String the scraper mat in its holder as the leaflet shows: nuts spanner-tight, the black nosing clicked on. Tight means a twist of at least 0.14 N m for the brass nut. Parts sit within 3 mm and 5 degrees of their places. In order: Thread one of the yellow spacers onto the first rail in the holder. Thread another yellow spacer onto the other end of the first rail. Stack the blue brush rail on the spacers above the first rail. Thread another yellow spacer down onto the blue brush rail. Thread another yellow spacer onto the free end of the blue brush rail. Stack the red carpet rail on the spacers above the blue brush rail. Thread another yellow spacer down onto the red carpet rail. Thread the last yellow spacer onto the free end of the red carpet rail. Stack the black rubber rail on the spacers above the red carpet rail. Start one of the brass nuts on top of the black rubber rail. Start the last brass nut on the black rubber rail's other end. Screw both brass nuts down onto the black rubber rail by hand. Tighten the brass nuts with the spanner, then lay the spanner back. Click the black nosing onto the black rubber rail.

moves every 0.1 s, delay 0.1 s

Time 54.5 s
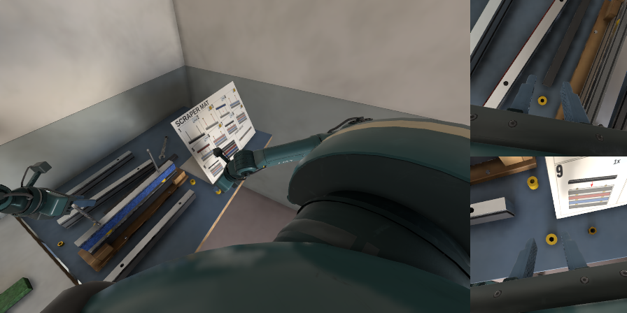C545 R483638345456587524548500587038e579567332 L380628316514586549596500473039e383558217

L492527487
L497520495
L500510501
L500503501
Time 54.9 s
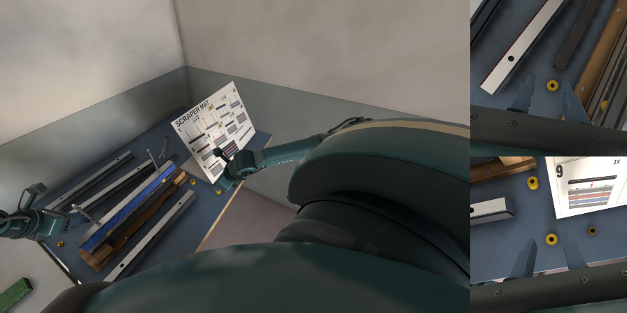C545 R483638345456587524548500587038e579567332 L377638311512587548597500476039e384563216

hold
hold
R498508501
R497517502
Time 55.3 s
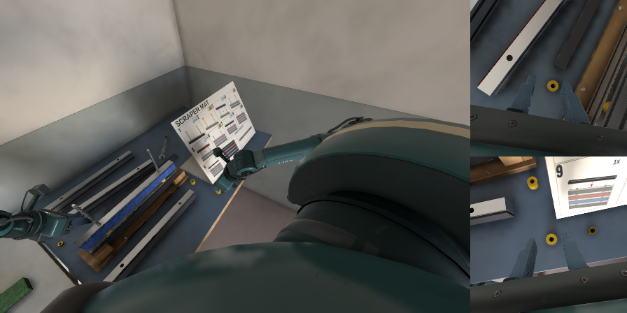C545 R483638345456587524548500587038e579567332 L377638311512587548597500476039e384563216

R496521502
R497521503
R497517502
R498512501
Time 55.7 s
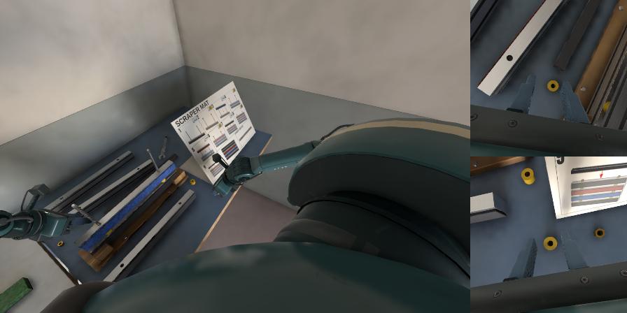C545 R481648346456587524548500588038e575573331 L377638311512587548597500476039e384563216

R499506501
hold
hold
R500500499500500500477
hold
